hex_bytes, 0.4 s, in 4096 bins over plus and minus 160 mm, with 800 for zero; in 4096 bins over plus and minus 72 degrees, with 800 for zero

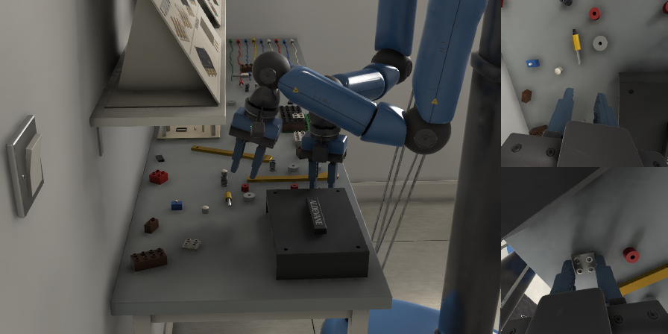R 161 705 1412, 0 100 0, -95 0 32, 31. L -15 614 1312, -24 97 5, 94 24 -23, 31. Base. Camera 1505, 0 42 91, 100 1 0

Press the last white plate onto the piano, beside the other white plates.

8018018078027FB800DB6800800800800800800AA7800800800
